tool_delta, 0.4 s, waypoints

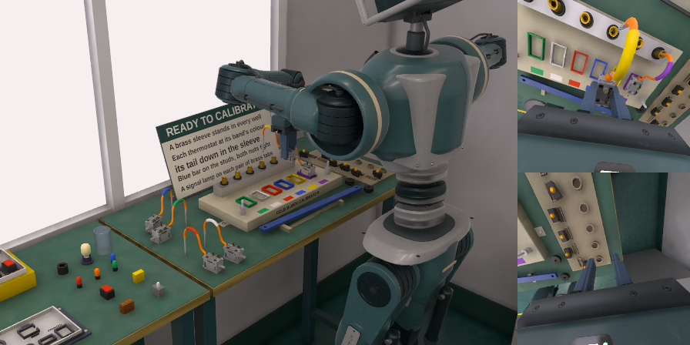R 371 722 1895, 0 100 1, 70 -1 71, 31. L 84 722 1704, 0 100 -1, 59 1 80, 24. Base. Camera 849, 0 42 91, 100 0 0

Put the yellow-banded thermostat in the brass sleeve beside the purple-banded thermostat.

R500500500500500500500 L494534521499501516491
